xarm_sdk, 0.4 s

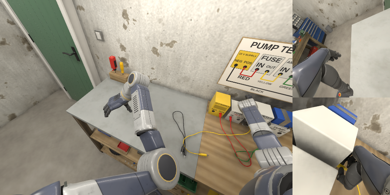R 451 -684 32, 14 -12 -98, -47 -88 4, 1, tips 16 36 106, 18 57 108, 7 45 63, -10 43 56, -22 42 51. L 497 114 196, 1 -1 -100, -3 -100 1, 96, tips 15 12 123, 21 -106 124, 4 -106 125, -13 -107 122, -28 -104 102. Base. Camera 110 -6 687, 70 -4 -72, -6 -100 0
right.set_servo_cartesian([450.7, -683.8, 32.3, 177.7, -10.4, -27.5])
right.set_gripper_position(5)
right.move_thumb(16.3, 35.8, 105.8)
right.move_index(18.3, 57.2, 108.3)
right.move_middle(6.7, 45.4, 62.9)
right.move_ring(-10.4, 42.9, 56.0)
right.move_little(-22.1, 41.9, 50.9)
left.set_servo_cartesian([497.5, 113.6, 196.4, 179.7, -0.4, -1.7])
left.set_gripper_position(850)
left.move_thumb(15.0, 12.0, 123.1)
left.move_index(21.1, -105.7, 124.2)
left.move_middle(3.9, -106.2, 125.3)
left.move_ring(-12.6, -106.9, 121.5)
left.move_little(-28.1, -104.4, 102.2)
base.move(0.0, 0.0, 0.0)

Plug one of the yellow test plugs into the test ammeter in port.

right.set_servo_cartesian([452.2, -684.0, 31.1, 177.7, -10.5, -26.8])
right.set_gripper_position(62)
right.move_thumb(16.6, 30.7, 105.7)
right.move_index(17.7, 61.9, 108.5)
right.move_middle(6.7, 45.5, 62.9)
right.move_ring(-10.6, 43.1, 55.9)
right.move_little(-21.7, 41.9, 50.9)
left.set_servo_cartesian([499.4, 112.6, 195.6, 179.7, -0.3, -1.7])
base.move(0.5, -0.3, 0.1)
